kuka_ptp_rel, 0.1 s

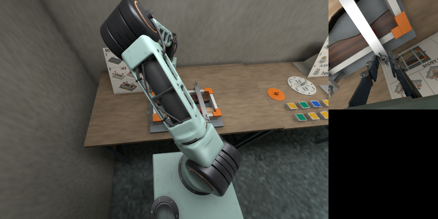R joints -42 50 -50 96 45 56 170, 548 67 962, -1 0 -100, 27 96 0, 28. Torso joints 430. Base. Head -5 58. Camera -11 129 1552, 53 -5 -85, -9 -100 0

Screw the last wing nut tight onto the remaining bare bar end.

GRIP(54.0)
